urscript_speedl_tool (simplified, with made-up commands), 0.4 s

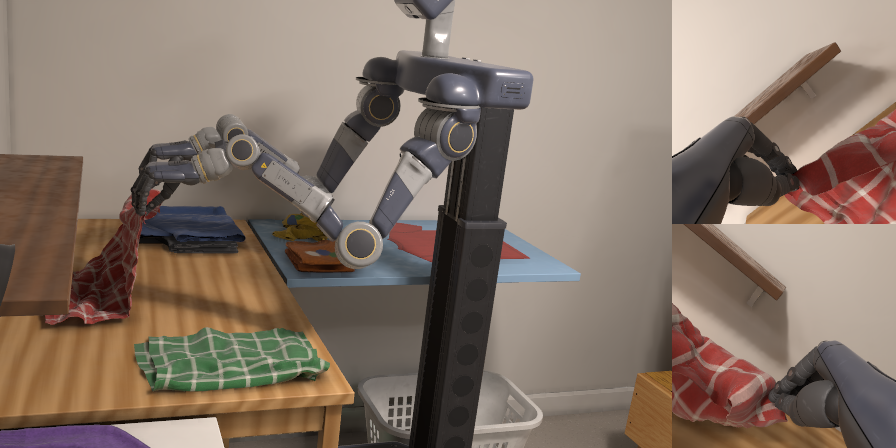R -405 435 1748, -42 90 -14, -85 -44 -28, 0, tips 14 48 123, 22 49 125, 2 52 127, -12 47 122, -28 49 109. L -360 420 1497, -46 88 -8, 87 47 14, 0, tips 17 -40 126, 20 -52 126, 8 -51 126, -13 -47 122, -28 -50 110. Base. Camera 1493, 2 27 96, 100 -9 0

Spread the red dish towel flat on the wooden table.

right: speedl(in_tool([-0.017, 0.076, -0.069, -0.10, -0.01, 0.00]), a=5)
right: rq_move(255)
right: set_thumb([0.000, 0.000, 0.000])
right: set_index([0.000, 0.000, 0.000])
right: set_middle([0.000, 0.000, 0.000])
right: set_ring([0.000, 0.000, 0.000])
right: set_little([0.000, 0.000, 0.000])
left: speedl(in_tool([0.003, -0.068, -0.086, 0.08, -0.05, -0.08]), a=5)
left: rq_move(255)
left: set_thumb([0.000, 0.000, 0.000])
left: set_index([0.000, 0.000, 0.000])
left: set_middle([0.000, 0.000, 0.000])
left: set_ring([0.000, 0.000, 0.000])
left: set_little([0.000, 0.000, 0.000])
set_base([0.000, 0.000, 0.000])
